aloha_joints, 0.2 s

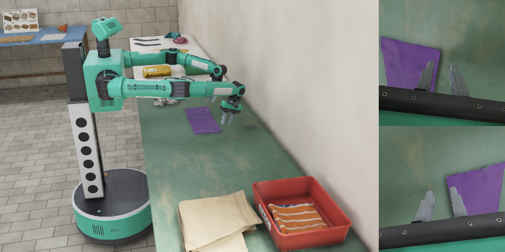R joints 94 26 -110 55 -70 93 112, 711 -264 52, -30 -3 -95, -95 -8 30, 28. L joints 88 13 -95 57 103 -96 134, 687 76 53, -29 0 -96, 96 0 -29, 28. Torso joints 550. Base. Camera 287 -2092 968, 10 89 -45, 99 -13 -3
[1.534, 0.226, -1.661, 0.998, 1.796, -1.670, 2.342, 0.26, 1.647, 0.448, -1.925, 0.965, -1.216, 1.632, 1.950, 0.26, 0.550, 0.000, 0.000, 0.000]

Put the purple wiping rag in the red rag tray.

[1.587, 0.277, -1.684, 1.145, 1.799, -1.621, 2.330, 0.31, 1.677, 0.464, -1.909, 1.011, -1.228, 1.626, 1.875, 0.30, 0.545, 0.000, 0.000, 0.000]
